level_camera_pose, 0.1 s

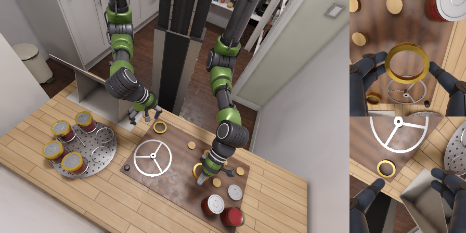R -35 609 376, 0 100 0, -96 0 -29, 78, tips 0 -48 145, 12 46 146, -12 47 146. L 210 656 175, -1 100 1, -50 0 -87, 65, tips 0 41 145, 12 -41 146, -12 -41 146. Base. Camera 800, 13 83 54, 99 -15 0
R491652344500600500404500471078t500500500i500500500m500500500 L552664294499600501450500413065t500500500i500500500m500500500 B500500500

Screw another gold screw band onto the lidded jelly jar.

Ri500501500 L560664275500600500470500405050t500488499i500511499m500511499
